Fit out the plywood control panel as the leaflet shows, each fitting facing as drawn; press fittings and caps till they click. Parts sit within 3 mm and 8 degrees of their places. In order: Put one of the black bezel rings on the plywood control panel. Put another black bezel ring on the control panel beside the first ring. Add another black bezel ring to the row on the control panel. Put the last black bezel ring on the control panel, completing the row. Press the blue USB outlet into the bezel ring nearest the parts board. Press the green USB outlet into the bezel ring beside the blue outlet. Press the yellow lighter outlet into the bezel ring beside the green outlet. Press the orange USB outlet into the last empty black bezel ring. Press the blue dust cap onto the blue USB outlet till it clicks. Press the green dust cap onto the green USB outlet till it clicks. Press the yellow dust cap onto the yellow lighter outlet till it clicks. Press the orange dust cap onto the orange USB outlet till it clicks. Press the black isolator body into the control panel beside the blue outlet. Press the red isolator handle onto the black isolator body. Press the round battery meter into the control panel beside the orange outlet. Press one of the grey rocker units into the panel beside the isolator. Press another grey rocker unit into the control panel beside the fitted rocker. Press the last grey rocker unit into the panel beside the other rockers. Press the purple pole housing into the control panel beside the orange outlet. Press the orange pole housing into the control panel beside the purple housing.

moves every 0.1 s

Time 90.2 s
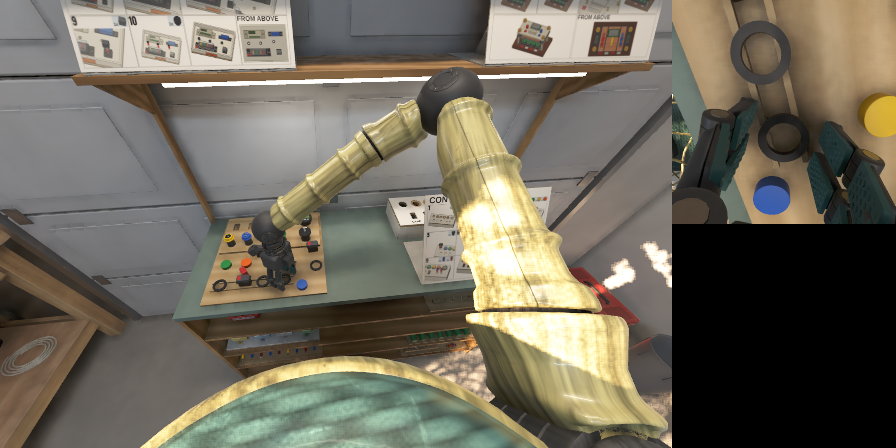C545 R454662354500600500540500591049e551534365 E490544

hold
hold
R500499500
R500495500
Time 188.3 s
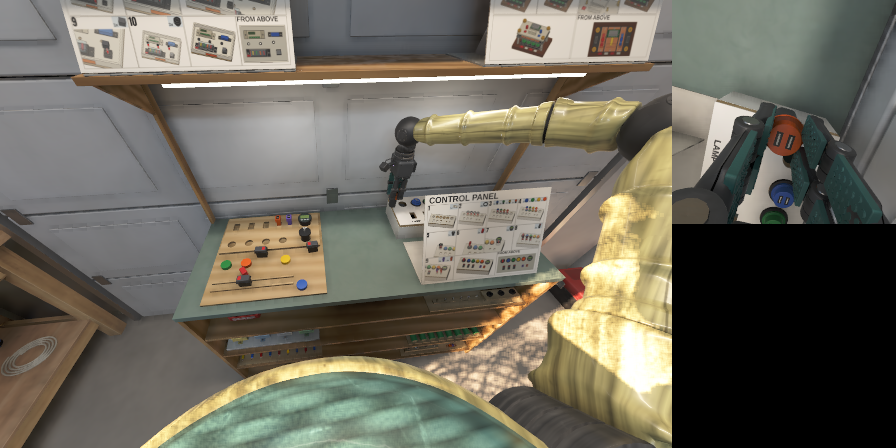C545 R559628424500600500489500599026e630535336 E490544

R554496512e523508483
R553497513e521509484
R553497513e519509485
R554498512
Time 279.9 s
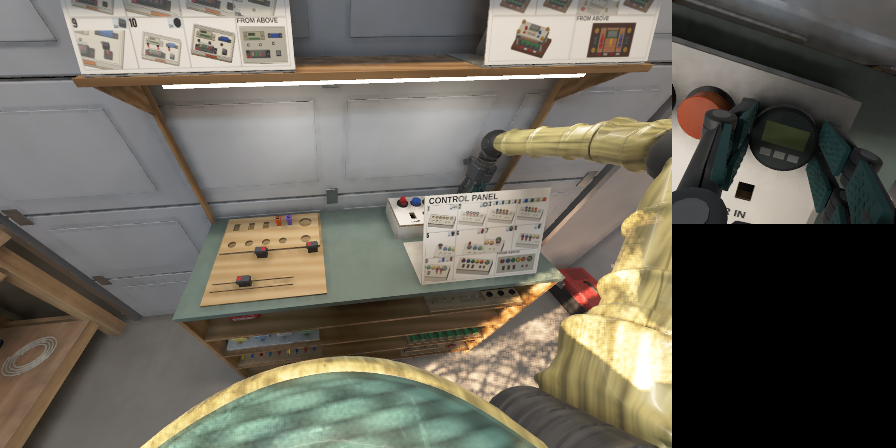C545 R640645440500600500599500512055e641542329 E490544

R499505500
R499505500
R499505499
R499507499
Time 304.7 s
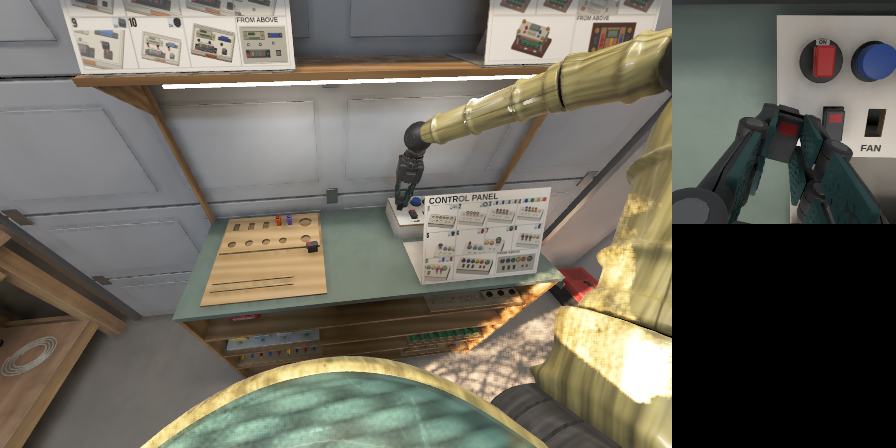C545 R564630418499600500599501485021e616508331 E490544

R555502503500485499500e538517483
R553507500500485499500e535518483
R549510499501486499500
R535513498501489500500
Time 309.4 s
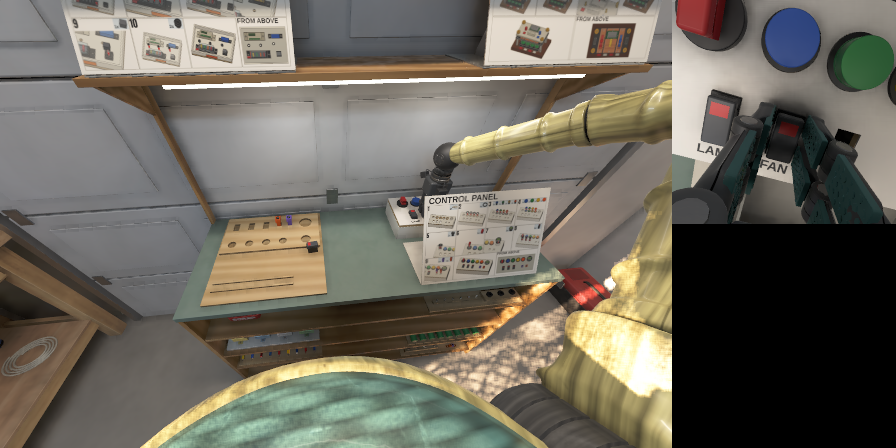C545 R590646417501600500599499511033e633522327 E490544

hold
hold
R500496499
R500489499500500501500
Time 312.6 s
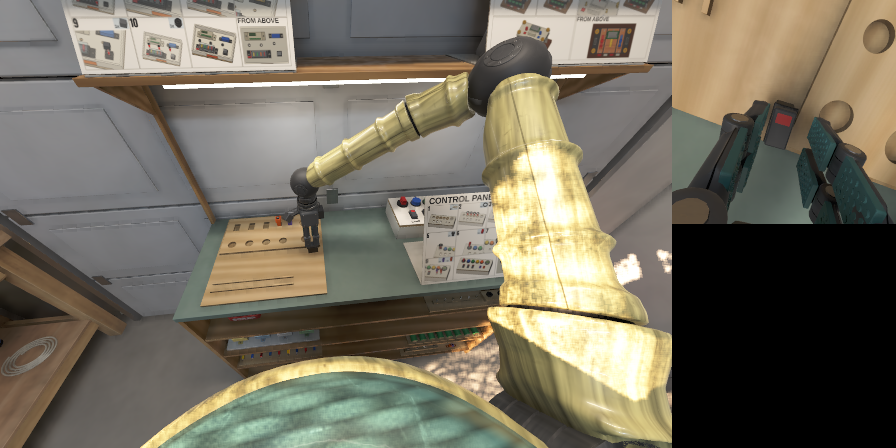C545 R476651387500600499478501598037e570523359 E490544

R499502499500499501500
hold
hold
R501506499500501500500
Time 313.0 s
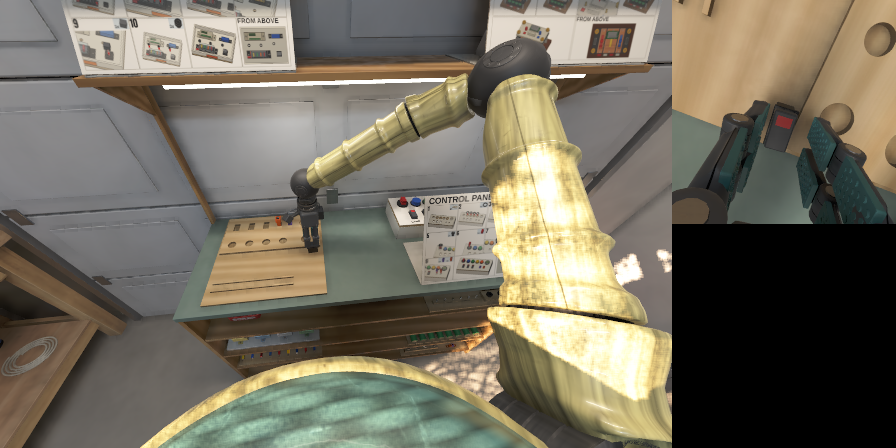C545 R476651387500600500478500598037e570524360 E490544

R502513498
R501514498
R500509499
R500504500
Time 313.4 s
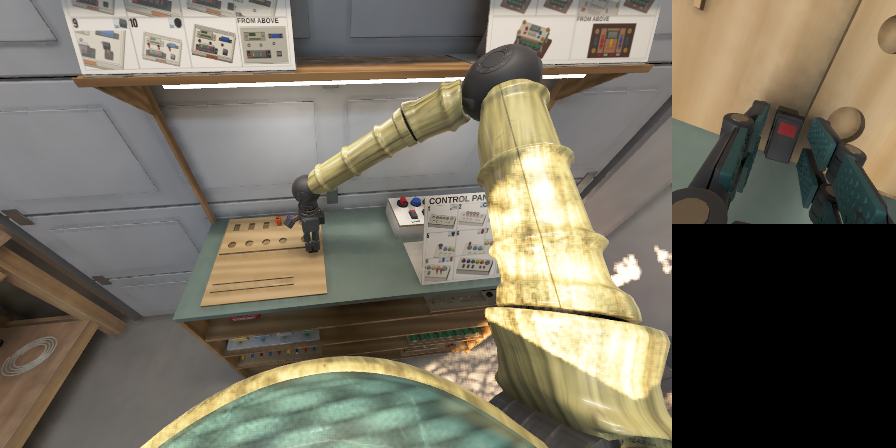C545 R476656387500600499479501598037e568525361 E490544

hold
hold
R500501499500501500472
hold
hold
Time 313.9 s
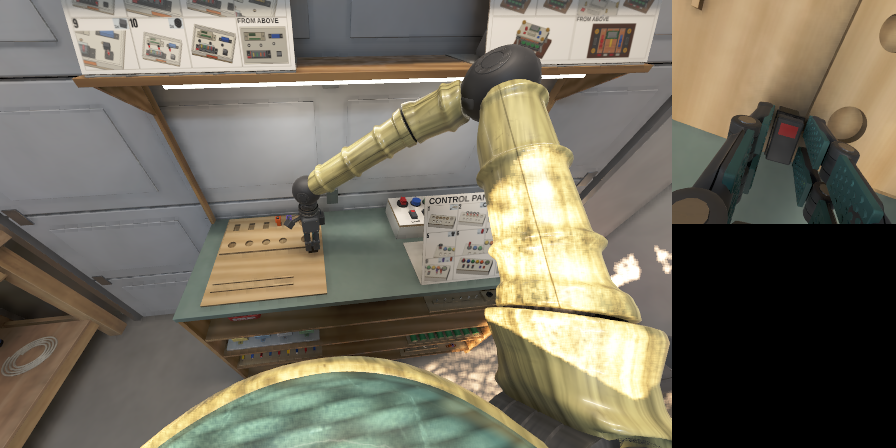C545 R476657387500600499479500598022e568526361 E490544

hold
hold
hold
R500495500
R500487500
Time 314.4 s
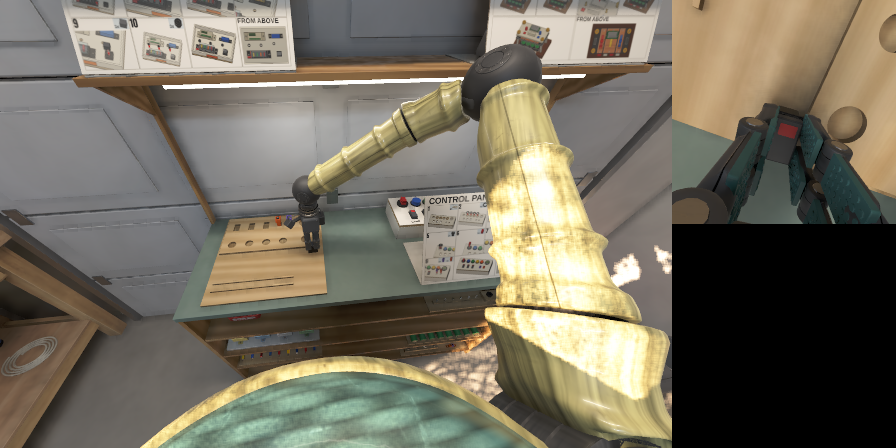C545 R477656387500600499479501598021e568525361 E490544

R506480503500501500500e511491494
R516479508500505500500e520491492
R528480514500510500500e527491490
R539482519500515500500e533491488
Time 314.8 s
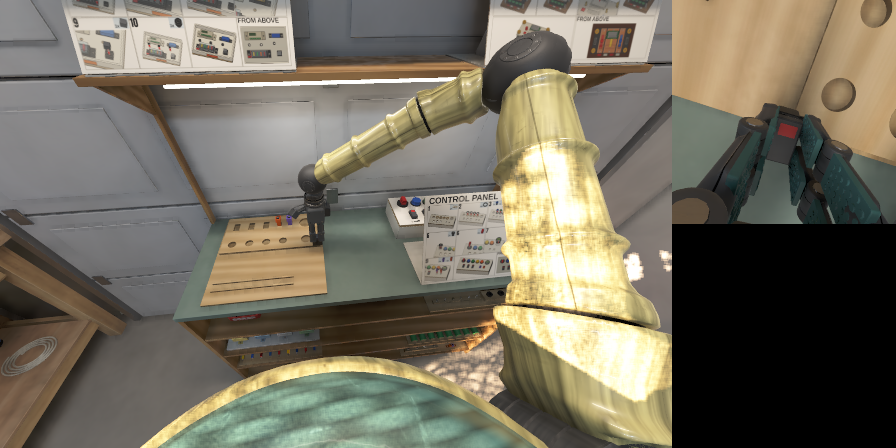C545 R483647390499600500487500599021e576521357 E490544

R545484522500518499500e536491487
R547486522500519499500e534493486
R547487522500520499500e533493485
R547488521500520500500e532495485
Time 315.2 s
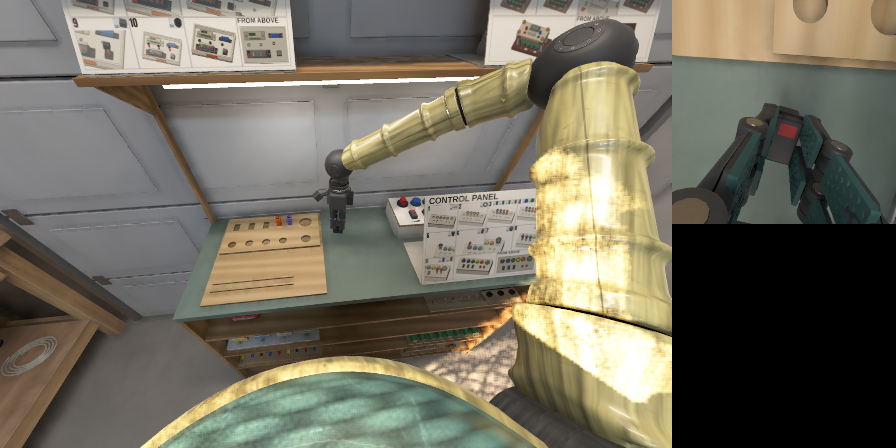C545 R501642398500600500511500599021e592518351 E490544

R548488520500519500500e531495485
R548489519500519499500e530497485
R548489519500519499500e528497484
R549490519500519499500e527498484
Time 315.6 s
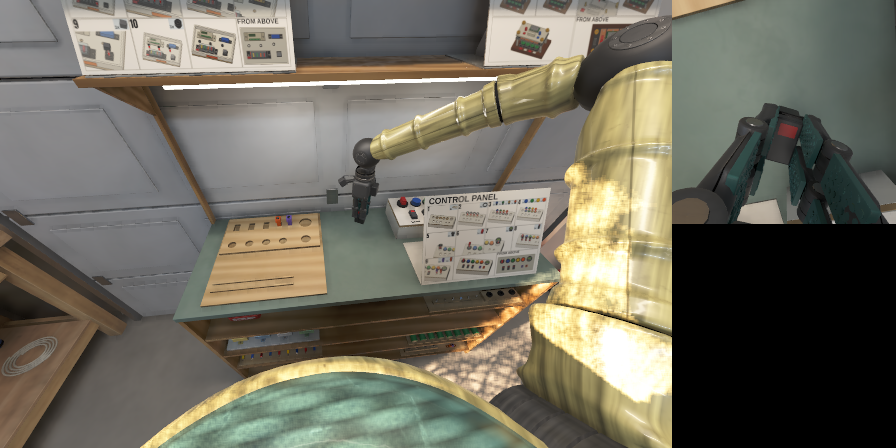C545 R524637407499600500543500590021e605517344 E490544

R549491518500519499500e526499484
R550492516500519499500e525500484
R550492516500519500500e524500484
R550492515500519500500e524501484
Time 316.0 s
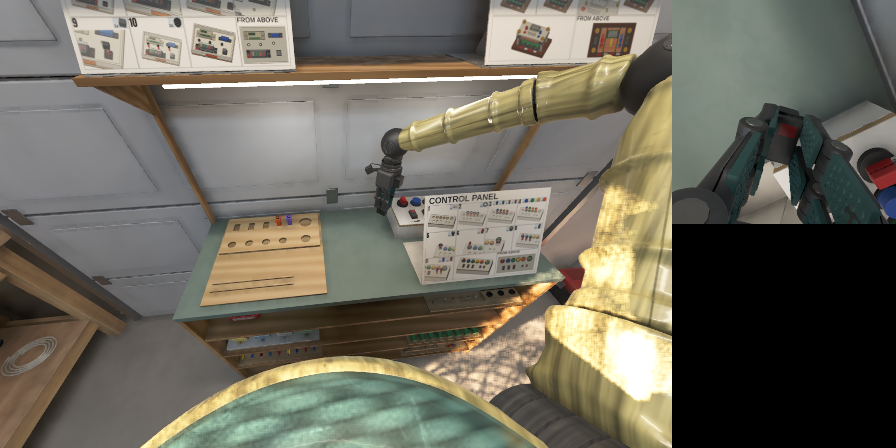C545 R546633415499600500567501574021e617517337 E490544

R551493513500519499500e523501484
R551495511500519499500e521502485
R551495510500519499500e521502484
R552496507500519499500e521503484
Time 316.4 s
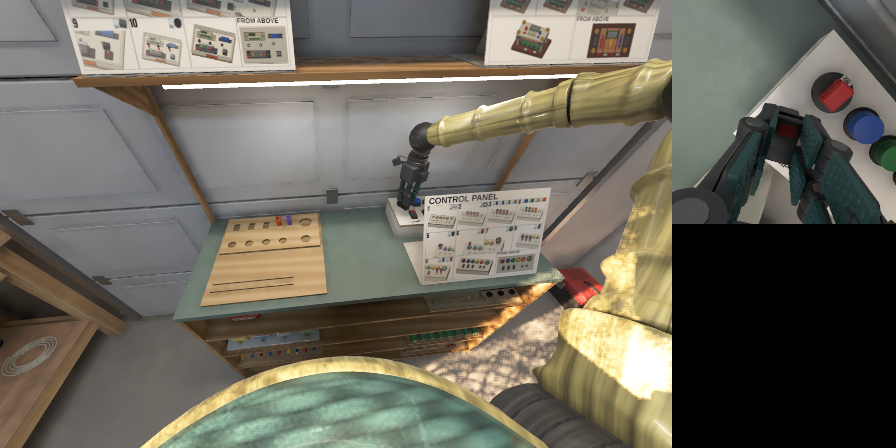C545 R569631419499600500585501552021e627518329 E490544

R553498505500518499500e521504483
R553500502500518500500e521505483
R551504499500519500500e520505483
R548508496500518499500e519506484
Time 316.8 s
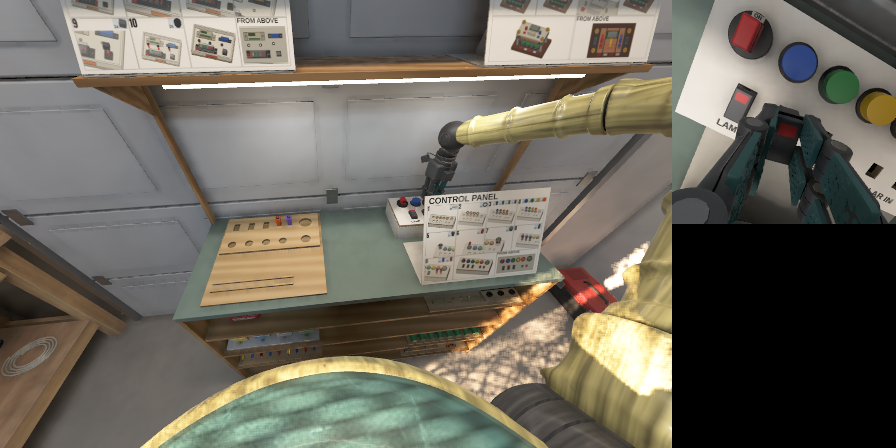C545 R589631420499600500595501530021e637520322 E490544

R538512495500515499500e514507489
R523514496500510499500e508506495
R509512498500505499500
hold
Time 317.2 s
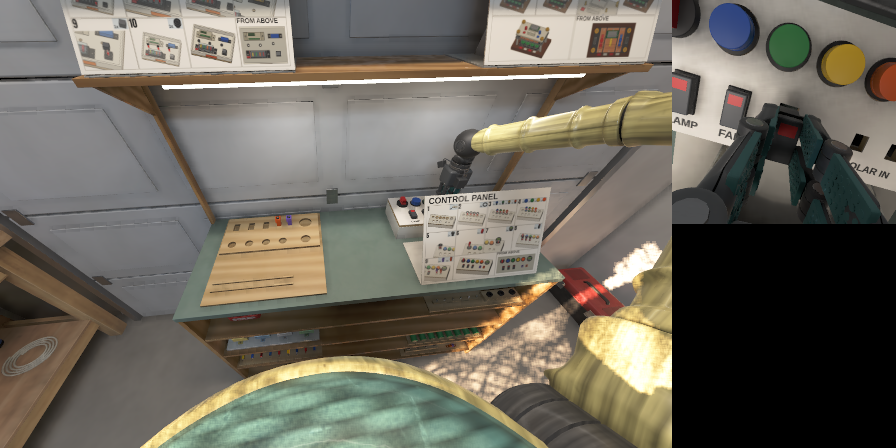C545 R603637419500600500599500511021e641523319 E490544

hold
hold
hold
R499501500
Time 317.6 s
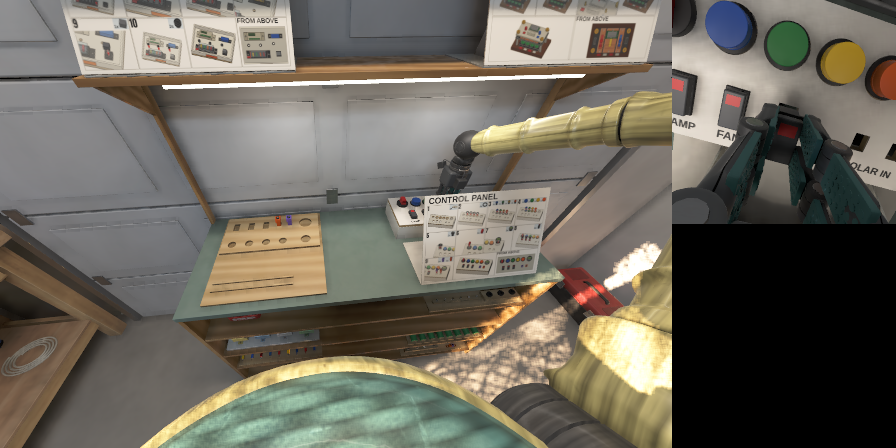C545 R603637419500600500599500510021e641523319 E490544

R500502500
R500504499
R499505499
R499505500
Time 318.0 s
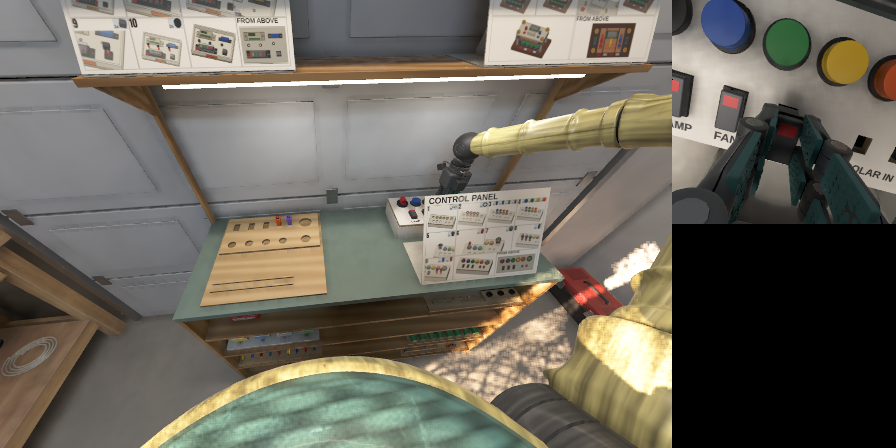C545 R604639419500600500599500510021e641524319 E490544

R499505500
R499505499
R499505499
R500505500
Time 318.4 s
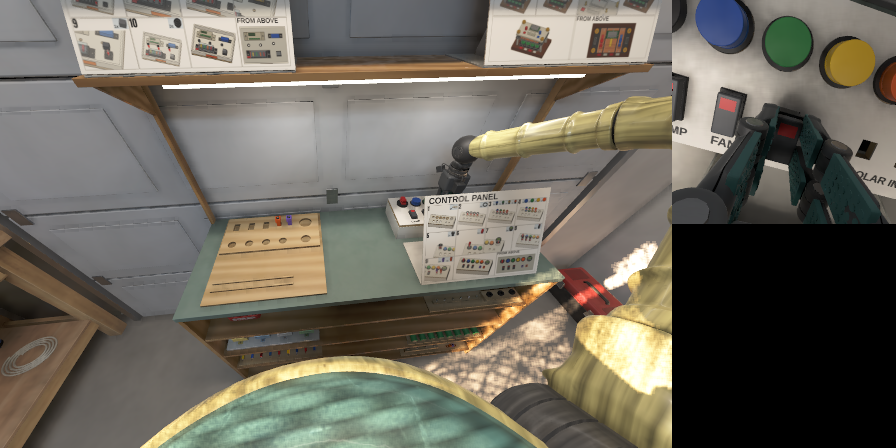C545 R604641418500600500599500510021e640524320 E490544

R500505500
R499505500
R499505500
R499505500
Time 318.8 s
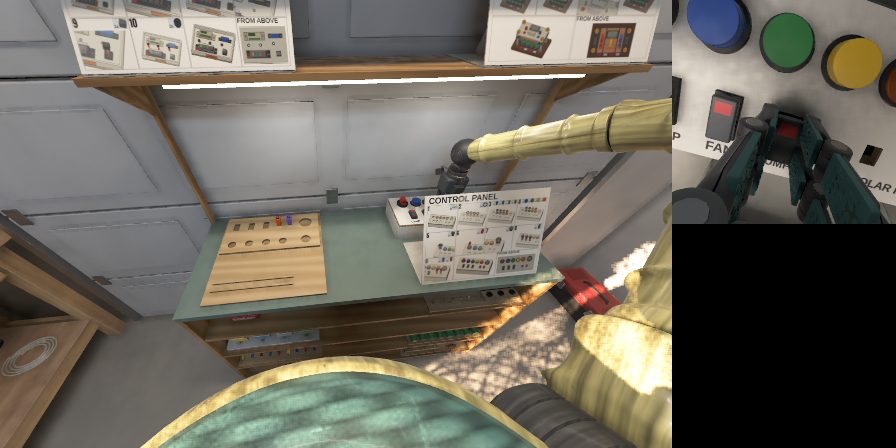C545 R604644419500600500599500510021e640525321 E490544

R499504499
R499505499
R499505500
R499505500e502505501
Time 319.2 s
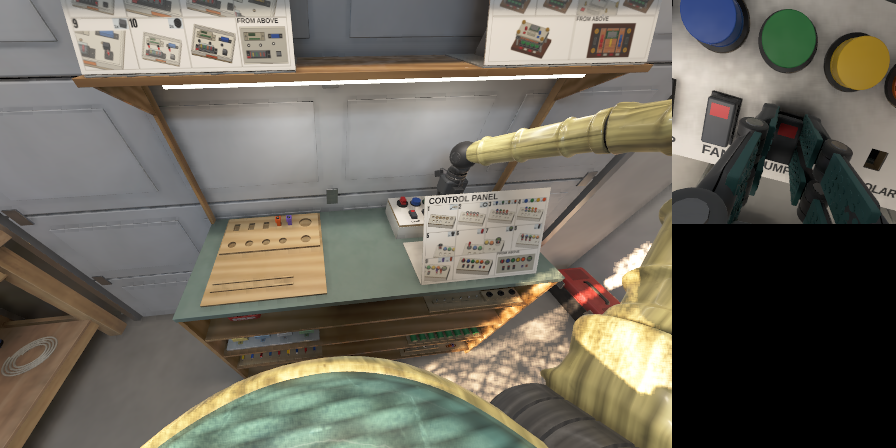C545 R604646419500600500599500510021e640526322 E490544

R500507500
R500510500
R500512500
R500514500
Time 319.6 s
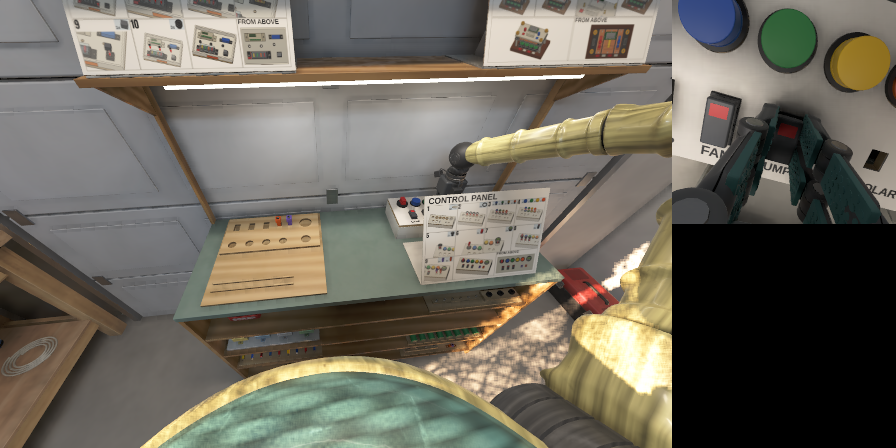C544 R604646419500600500599500511021e640527323 E490544

R500501501500500500500
R500501500
hold
hold
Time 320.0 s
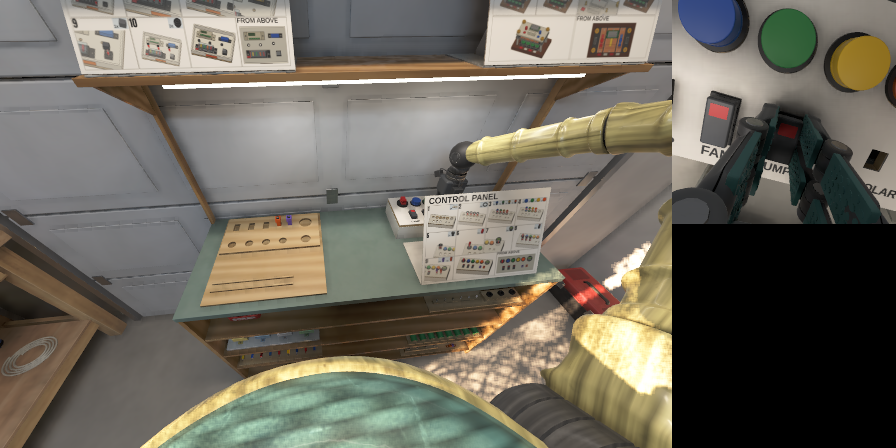C545 R604646419500600500599500510021e640526322 E490544

hold
hold
R500500500
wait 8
R500500500500500500512
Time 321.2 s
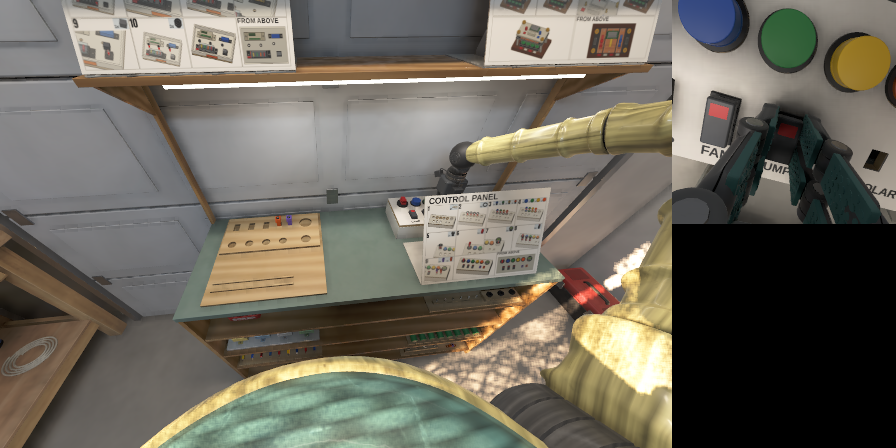C545 R604646419500600500599500511021e640526322 E490544

hold
hold
hold
R499496499
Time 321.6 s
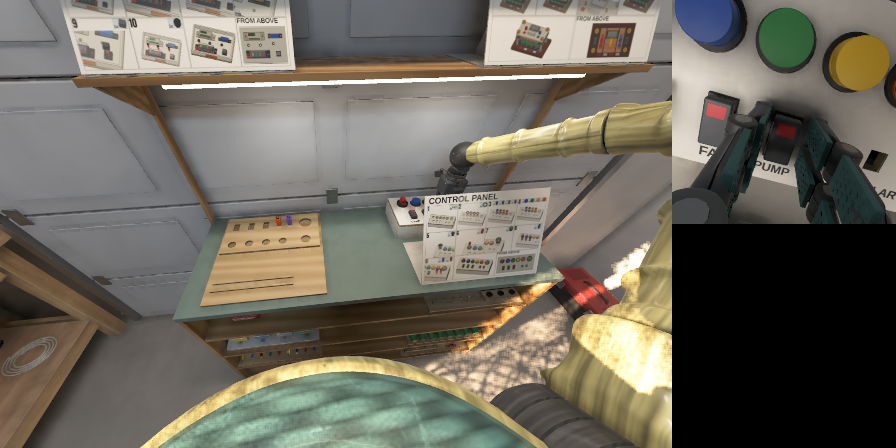C545 R604646419500600500599500511033e640526322 E490544

R498489499
R494483499
R483481500
R470483500e489489504
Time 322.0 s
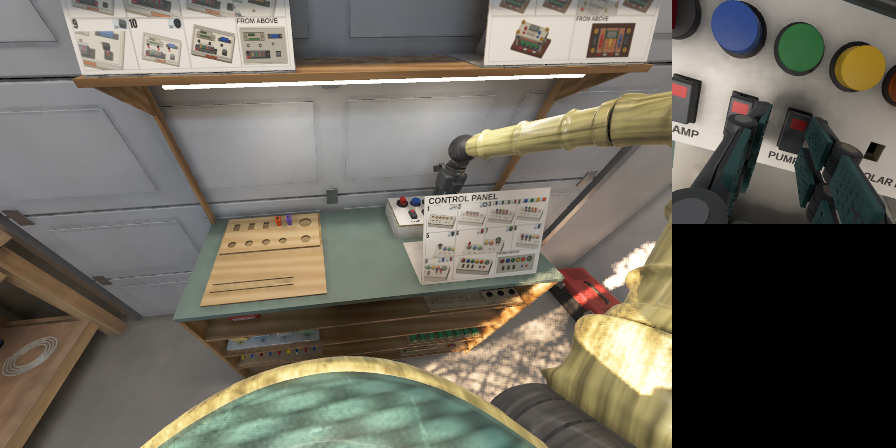C545 R599639419500600500599500511033e638523321 E490544

R456487501500500500500e482488511
R447492500e475487517
R443495500e471487519
R443497500500500500495e469489520
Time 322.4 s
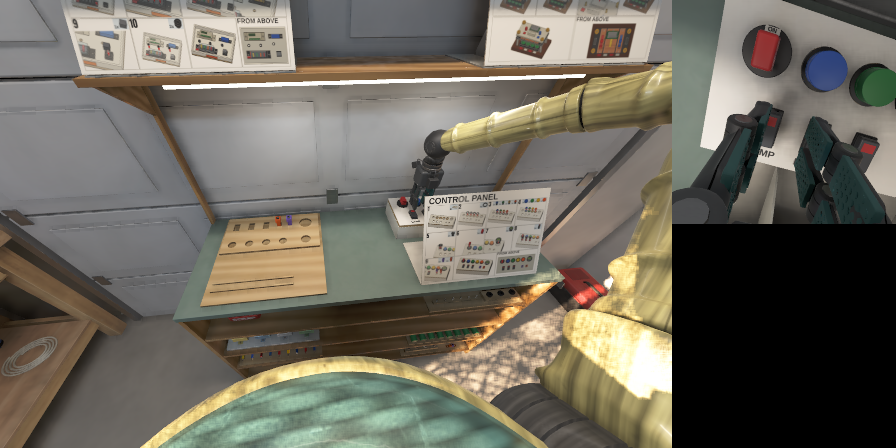C545 R577636419500600500599500511033e629517328 E490544

R443498500e468491520
R443500500e466492520
R443500501e465493520
R443501501e464495520
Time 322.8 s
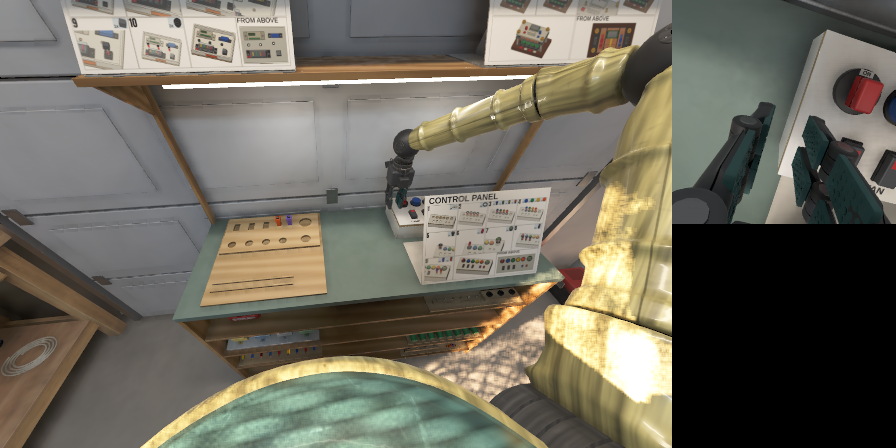C545 R552636420501600500599499510028e613513337 E490544

R443501501e463496519
R443503500e462498519
R443502500e462498518
R443503500e461500517
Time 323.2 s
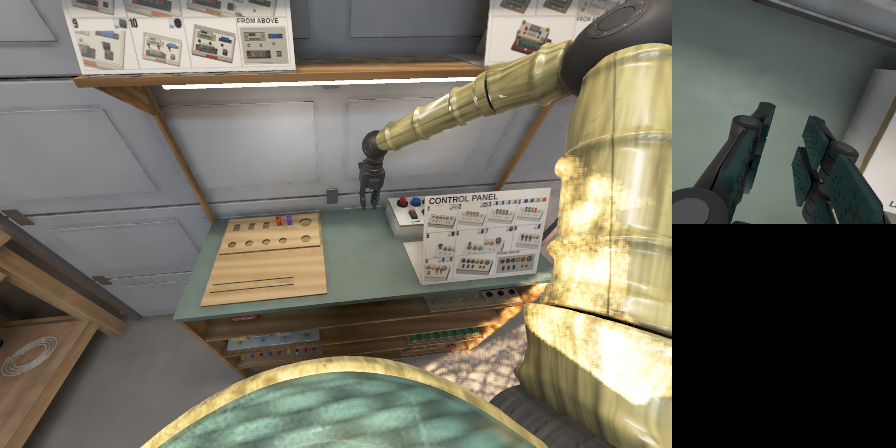C545 R531637420501600500599499510028e596512346 E490544

R444504501e460502516
R444505500e460503515
R444504501500499501500e459504514
R444505500e458506513
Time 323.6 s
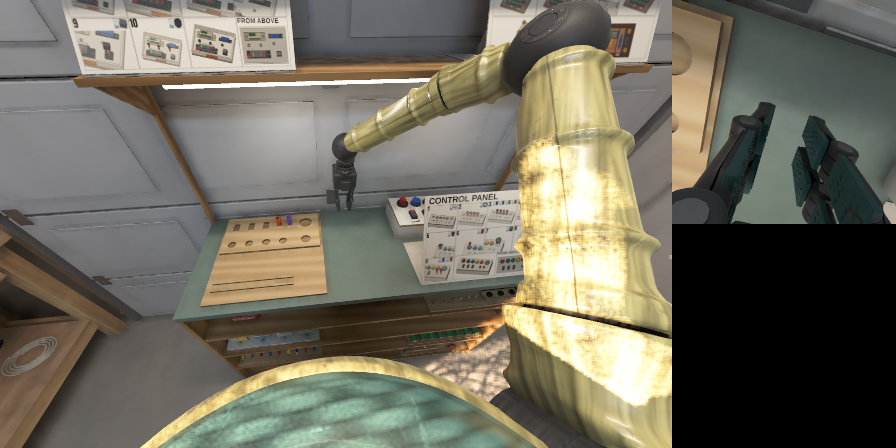C545 R507639421500600500599500511028e578513353 E490544

R444505500e458507512
R444506501e457509512
R444506501e457510510
R444508500e457513509
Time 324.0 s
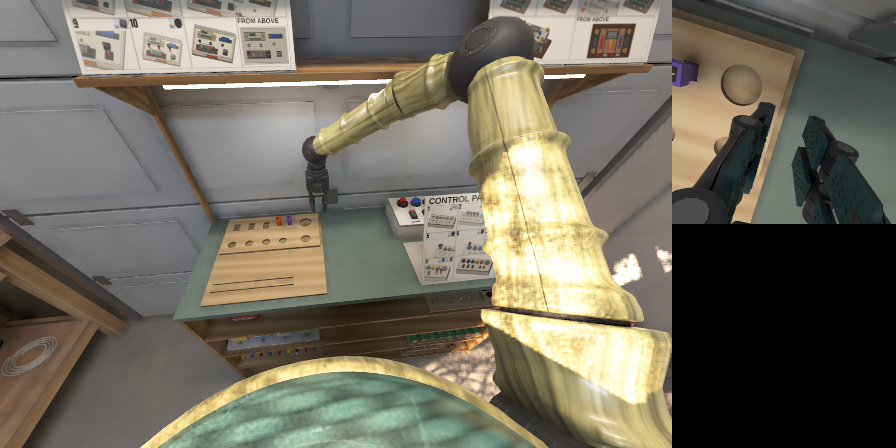C545 R482642422500600500599500511028e559517358 E490544

R444508500e456514508
R446510500e457516507
R448511501e459517505
R455512501e464517504
